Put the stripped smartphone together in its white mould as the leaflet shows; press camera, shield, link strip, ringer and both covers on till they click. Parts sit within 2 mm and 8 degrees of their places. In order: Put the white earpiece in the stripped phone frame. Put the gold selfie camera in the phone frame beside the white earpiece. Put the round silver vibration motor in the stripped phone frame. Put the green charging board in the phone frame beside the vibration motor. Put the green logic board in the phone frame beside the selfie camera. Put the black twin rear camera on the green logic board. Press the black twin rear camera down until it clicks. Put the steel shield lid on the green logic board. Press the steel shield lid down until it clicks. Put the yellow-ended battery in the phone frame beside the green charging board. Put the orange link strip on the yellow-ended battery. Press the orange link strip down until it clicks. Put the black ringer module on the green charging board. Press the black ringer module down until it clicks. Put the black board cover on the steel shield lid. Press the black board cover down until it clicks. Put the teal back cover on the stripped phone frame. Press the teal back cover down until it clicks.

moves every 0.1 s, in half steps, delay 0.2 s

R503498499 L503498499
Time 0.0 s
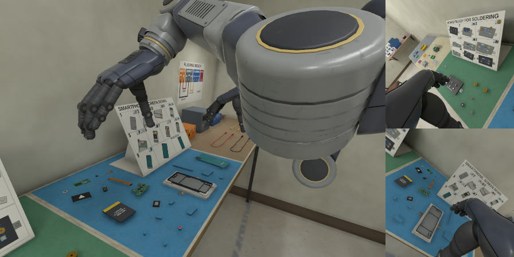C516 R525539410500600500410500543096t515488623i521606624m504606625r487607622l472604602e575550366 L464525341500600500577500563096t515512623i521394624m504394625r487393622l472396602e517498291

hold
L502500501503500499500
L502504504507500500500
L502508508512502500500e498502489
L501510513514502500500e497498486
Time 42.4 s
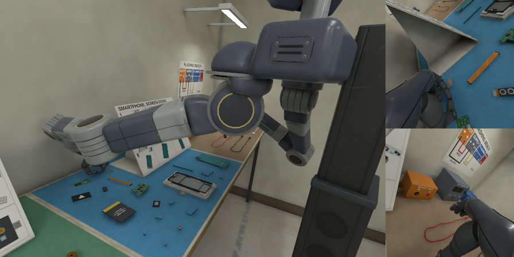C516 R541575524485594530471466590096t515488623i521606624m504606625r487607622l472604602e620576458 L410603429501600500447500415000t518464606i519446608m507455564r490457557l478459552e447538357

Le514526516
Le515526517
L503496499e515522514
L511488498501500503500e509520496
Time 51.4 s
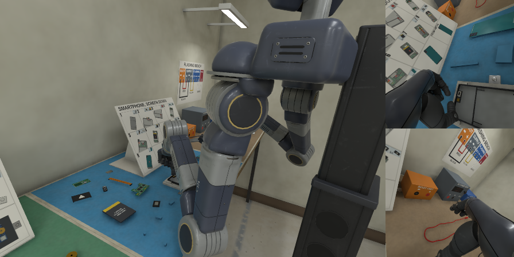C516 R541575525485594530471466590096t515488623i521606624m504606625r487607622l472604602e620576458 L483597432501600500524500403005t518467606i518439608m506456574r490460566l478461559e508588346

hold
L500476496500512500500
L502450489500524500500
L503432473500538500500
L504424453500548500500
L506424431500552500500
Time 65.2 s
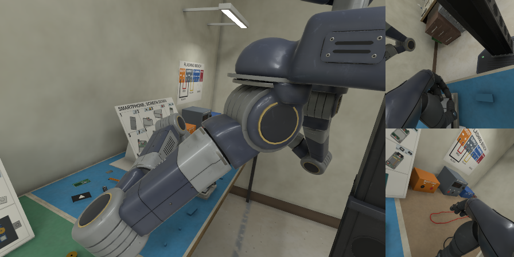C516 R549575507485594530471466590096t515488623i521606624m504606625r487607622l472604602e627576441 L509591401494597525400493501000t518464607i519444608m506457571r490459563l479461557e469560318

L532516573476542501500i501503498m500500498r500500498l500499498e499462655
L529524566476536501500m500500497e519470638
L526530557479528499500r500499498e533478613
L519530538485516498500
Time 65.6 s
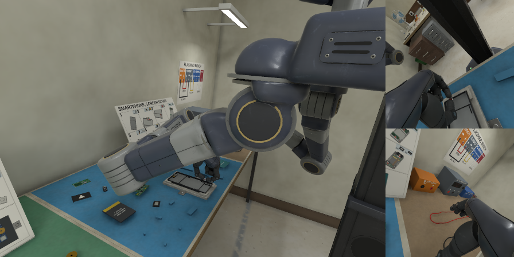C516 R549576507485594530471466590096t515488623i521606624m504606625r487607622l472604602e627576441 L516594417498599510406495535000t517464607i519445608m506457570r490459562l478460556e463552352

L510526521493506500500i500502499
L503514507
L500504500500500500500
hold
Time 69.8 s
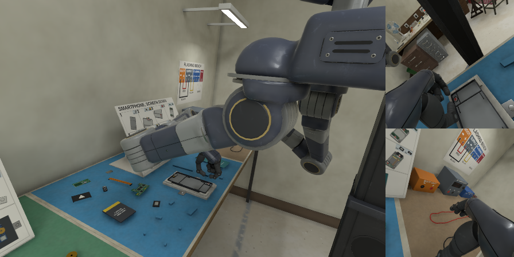C516 R549576507485594530471466590096t515488623i521606624m504606625r487607622l472604602e627576441 L517596425500600500411500545006t517468607i518438608m507457573r490459566l479461559e469548370

L439486488517468499500t499503500
L431488485519456500500
L430490487519448500500
L432490488518446497500t500500499
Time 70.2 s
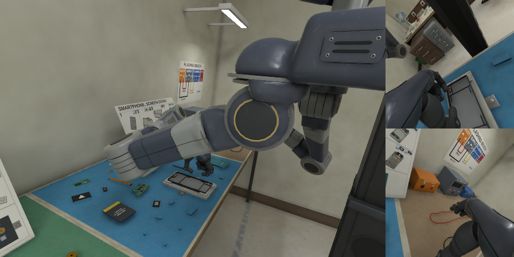C516 R549576507484594530471466590096t515488623i521606624m504606625r487607622l472604602e627576441 L505593424499600510404496527020t517477607i517429608m507457574r490459566l479461559e464548359

L432492488518444497500e503524409
L434494489515442498500
L435496490514442497500
L435498490514444497500
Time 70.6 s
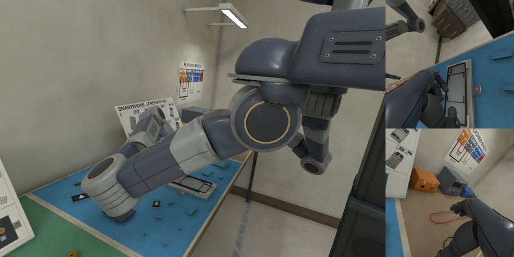C516 R549575507485594530471466590096t515488623i521606624m504606625r487607622l472604602e627576441 L490591422493597522401497484019t517477606i517429608m507457574r490459566l479461559e462554338

L435498490514444497500
L437498491512442496500e530524448
L437498491510442495500
L437498491510442492500
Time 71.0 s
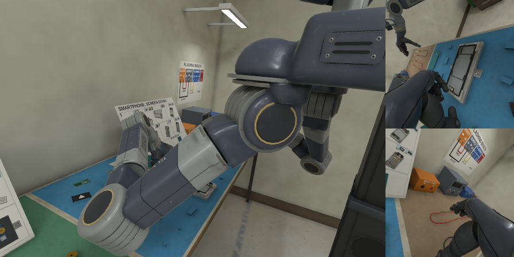C516 R549575507485594530471466590096t515488623i521606624m504606625r487607622l472604602e627576441 L475590420485595527418504443019t517477606i517429608m507457574r490459566l479461559e468561323

L436498493511442490500
L436500493511444490500
L436502493510444488500
L434502492510444485500
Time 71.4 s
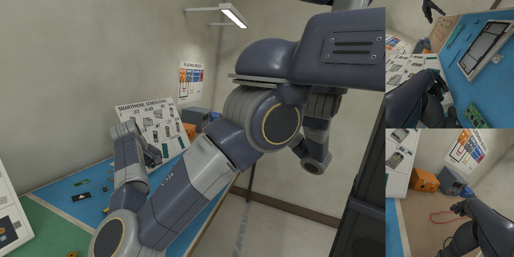C516 R549575507485594530471466590096t515488623i521606624m504606625r487607622l472604602e627576441 L460590418480594526451514414019t517477606i517429608m507457574r490459566l479461559e476567315

L433502493508444484500e516512501
L433502493507444481500
L433502493507446478500
L433504493506448475500
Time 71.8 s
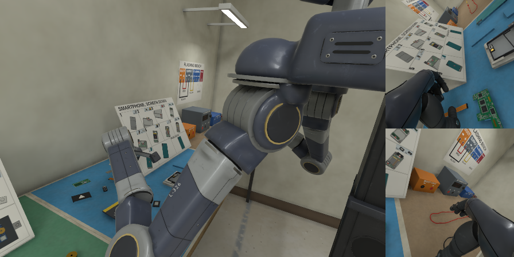C516 R549575507485594530471466590096t515488623i521606624m504606625r487607622l472604602e627576441 L445591417481595524494523403019t517477606i517429608m507457574r490459566l479461559e482571313

L433506493505448473500
L432508495505448470500
L429508495504450467500
L428510494503454466500
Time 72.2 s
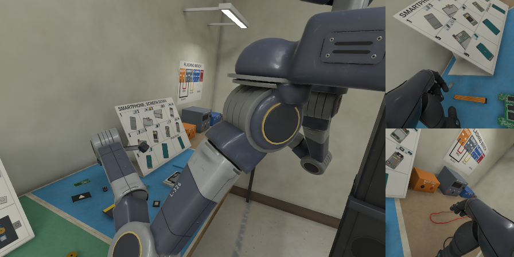C516 R549575507485594530471466590096t515488623i521606624m504606625r487607622l472604602e627576441 L430592416492597522537524410019t517477606i517429608m507457574r490459566l479461559e482572317

L428514494501456465500e458470528
L427518496500464467500e455464530
L433520498499472471500e460464534
L448518500500484481500
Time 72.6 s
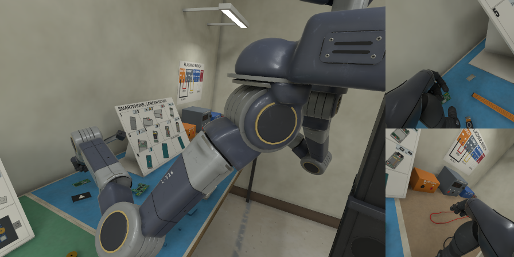C516 R549575507485594530471466590096t515488623i521606624m504606625r487607622l472604602e627576441 L414596415510597524570510430019t517477606i517429608m507457574r490459566l479461559e475568323

L466514502501494491500
L484508499
hold
hold
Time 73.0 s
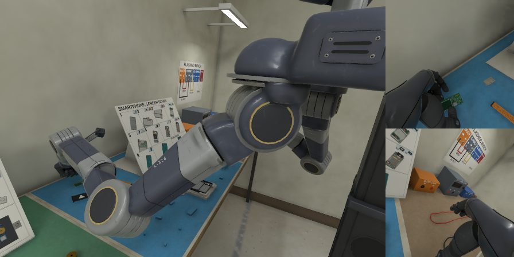C516 R549575507485594530471466590096t515488623i521606624m504606625r487607622l472604602e627576441 L404600415521595525578500437019t517477606i517429608m507457574r490459566l479461559e468562330

hold
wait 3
L502498501
hold
L503498499
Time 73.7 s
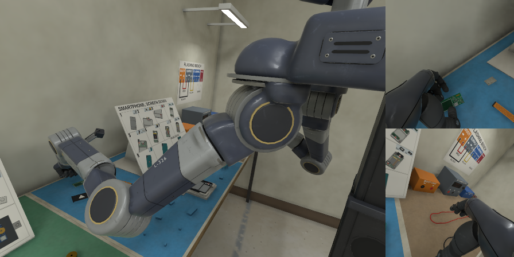C516 R549575507485594530471466590096t515488623i521606624m504606625r487607622l472604602e627576441 L404600415520595525578500437019t517477606i517429608m507457574r490459566l479461559e468562330

hold
hold
L496518502
L490536505
L492534505
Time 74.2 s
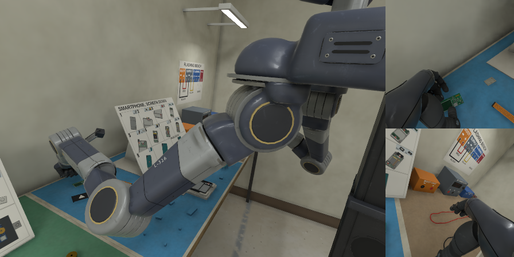C516 R549575507485594530471466590096t515488623i521606624m504606625r487607622l472604602e627576441 L404600416520595525578500437019t517477606i517429608m507457574r490459566l479461559e468562330

L500522500500498500500
L504510498
L502502497
hold
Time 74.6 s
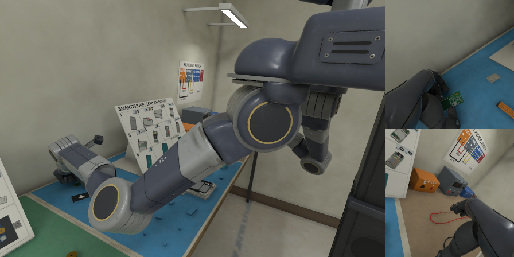C516 R549575507485594530471466590096t515488623i521606624m504606625r487607622l472604602e627576441 L403607417520595525578500437019t517477606i517429608m507457574r490459566l479461559e468562332

L501502498
Lt500497500i500504500
Lt501496500i501505500
hold
Lt500497500i500505500
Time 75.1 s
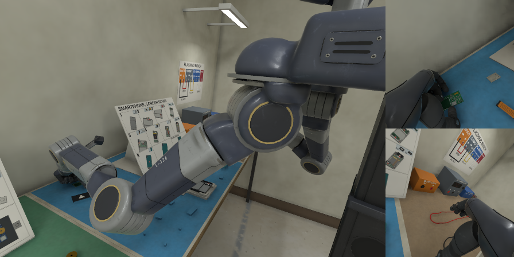C516 R549575507485594530471466590096t515488623i521606624m504606625r487607622l472604602e627576441 L403607417520595525578500438019t517477606i517429607m507457574r490459566l479461559e468562332

Lt500498501i500505501
Lt500498501
Lt499501500i500501500
Lt500498499i501502498m500500498r500500499l500500499
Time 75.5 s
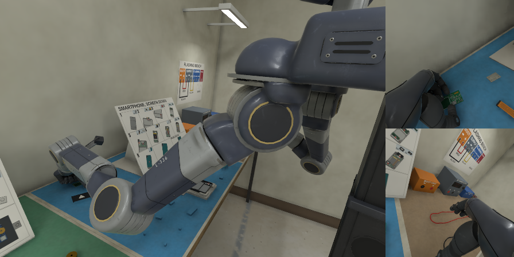C516 R549575507485594530471466590096t515488623i521606624m504606625r487607622l472604602e627576441 L403607416520595525578500438012t518473606i517435608m507457574r490459566l479461559e468562332

Li501503498m500500497r500500497l501500497
L501496498t500496499i501504498m500500497
L501492498m500500497r500500497
L503482499m500500497r500500497l500500498
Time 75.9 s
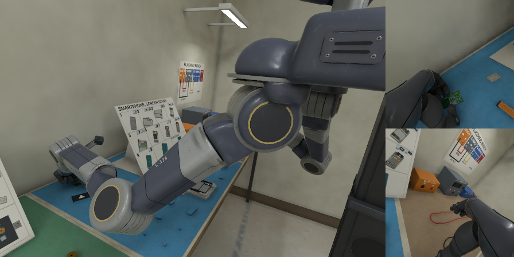C516 R549575507485594530471466590096t515488623i521606624m504606625r487607622l472604602e627576441 L403607416520595525578500438012t518473606i518435608m507457573r490459564l479461558e468562332

L501476498t499499499i500503499m500500497l500500498
L501482498m500500497r499499498l500499498
Lm500499498
Lm500499500l500499500
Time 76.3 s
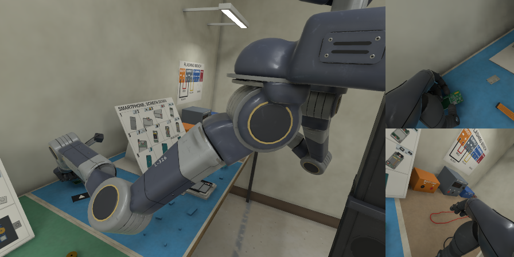C516 R549575507485594530471466590096t515488623i521606624m504606625r487607622l472604602e627576441 L403604416520595525578500438012t518473607i518435608m507457569r491460561l479461555e468562332

hold
L504496498
L511486498
L523472498500500504500
L547458497499498513500e519518467
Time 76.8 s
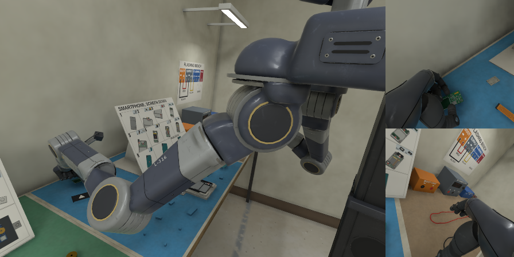C516 R549575507485594530471466590096t515488623i521606624m504606625r487607622l472604602e627576441 L403603416520595525578500438012t517473607i518435608m507456568r490459560l478460554e468562332

L572452491499496521500
L596454487498494525500
L613458486498492529500t500498499
L622466487498490529500i500504499m500500499
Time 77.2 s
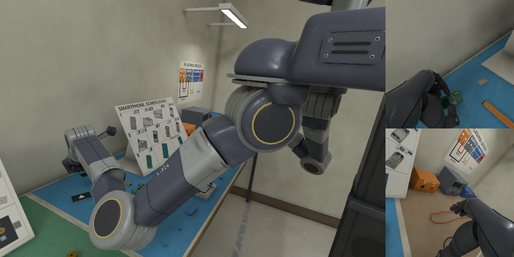C516 R549575507485594530471466590096t515488623i521606624m504606625r487607622l472604602e627576441 L412595415511596525579507439012t517473607i518435608m507456568r490459560l478459555e472566325

L623472488500490526500t500497498i501505498l500500499
L625480489500490522500m500500498r500499499e607552504
L620486491500490514500m500500498r500499498l500500498
L594490493500494507500m500500498
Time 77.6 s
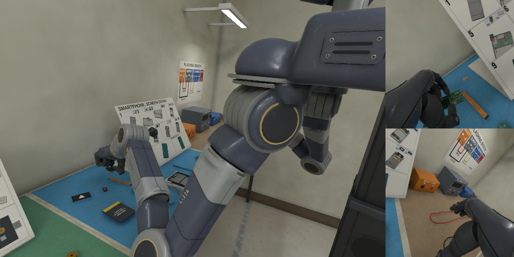C516 R549575507485594530471466590096t515488623i521606624m504606625r487607622l472604602e627576441 L437587413488596525580524445012t518473607i517435608m507456567r490459560l478459554e492580321

L566496497502496501500l501499499
L552500497
L552500497501498498500
L559498497502496497500t500499499i501504499m500500501l500500501e653498569
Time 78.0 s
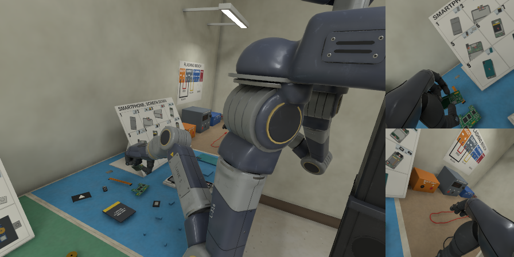C516 R549575507485594530471466590096t515488623i521606624m504606625r487607622l472604602e627576441 L457584412479595525581531450012t518472607i518435608m507456565r490458558l478459553e515587325

L585500500503496488500m500500502r500501501l500501501e648478554
L610508501502496478500r500501502l500501502e630464526
L614514504502496471500i500504498m500500502e587470501
L611520509500496467500e541484481
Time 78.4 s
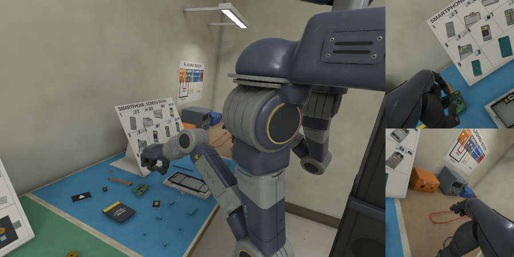C516 R549576507485594530471467590096t515488623i521606624m504606625r487607622l472604602e627576441 L471584412483595527583528452012t518472607i518435609m507456566r490458558l478459553e545587336

L608530512499496464500t499498499e511496476
L602538515497498463500i501505498m500500499r500500499l501500499e499500476
L587546512496498469500t500497498m500500498r500499499e500500474
L570550509498500477500t500497498r500499498e507496474
